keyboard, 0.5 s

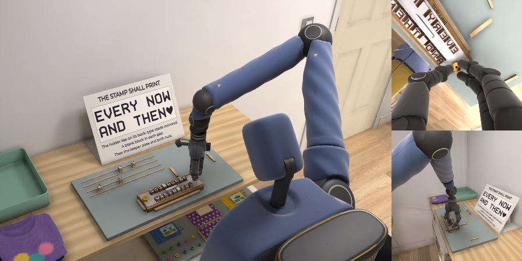R 73 1228 1372, 0 100 0, 11 0 99, 7, tips 0 -18 177, 15 11 178, -15 11 178. Base. Camera 1310, 4 60 80, 100 -6 0

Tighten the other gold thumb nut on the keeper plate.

> f12 q1 x1 middle 0 -1 -1
